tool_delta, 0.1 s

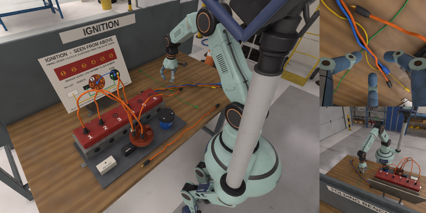R 67 671 965, -3 100 1, -68 -1 -73, 43, tips 0 -30 147, 26 15 146, -26 15 147. Base. Camera 1621, 0 69 72, 100 -1 0

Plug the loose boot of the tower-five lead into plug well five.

R483465515505502496499t500500500i500500500m500500500 B500500500
